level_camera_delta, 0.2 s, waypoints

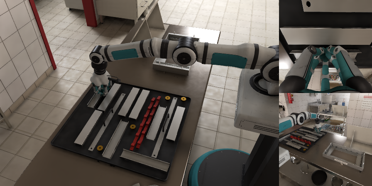R -241 912 965, -9 100 2, -96 -8 -28, 5, tips 0 -12 146, 11 -5 145, 4 6 147, -7 9 148, -7 -2 147. Base. Camera 933, -3 69 72, 100 4 0

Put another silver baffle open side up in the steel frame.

R500497500500500500495t500510494i487506492m491487490r511485488l515504490 B500500500
